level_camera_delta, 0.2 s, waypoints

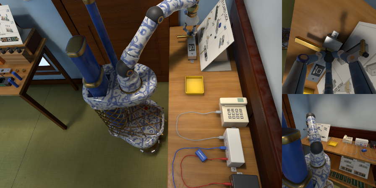R 202 1012 1127, 1 100 -1, 99 -1 -15, 21, tips 0 -19 146, 16 9 146, -17 9 146. Base. Camera 1097, -14 84 53, 99 16 0

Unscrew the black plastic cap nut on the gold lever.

R500498499501441501485t500518491i478487485m523487486 B500500500
